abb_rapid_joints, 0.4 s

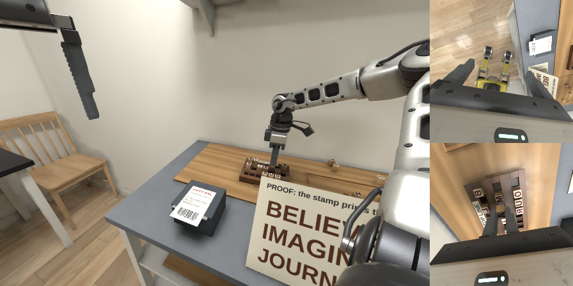R joints -9 123 -16 90 -54 68 141, 360 -533 91, 0 1 -100, -49 87 0, 17. L joints 128 10 -76 77 -55 115 -100, 341 5 356, 0 0 -100, 0 -100 0, 110. Torso joints 311. Base. Camera 112 -57 396, 71 -56 -43, -62 -78 0
T_ROB_R: MoveAbsJ [-9.5,123.4,-15.8,89.8,-53.6,67.7,141.2], vmax, fine, tool0;
T_ROB_R: g_MoveTo 16.9;
T_ROB_L: MoveAbsJ [127.9,9.8,-75.6,76.6,-54.8,115.4,-100.0], vmax, fine, tool0;
T_ROB_L: g_MoveTo 110.0;
Set_torso [310.9];
Set_base [0.0,0.0,0.0];

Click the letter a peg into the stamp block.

T_ROB_R: MoveAbsJ [-10.5,122.8,-15.9,90.3,-54.3,66.1,141.5], vmax, fine, tool0;
T_ROB_R: g_MoveTo 8.9;
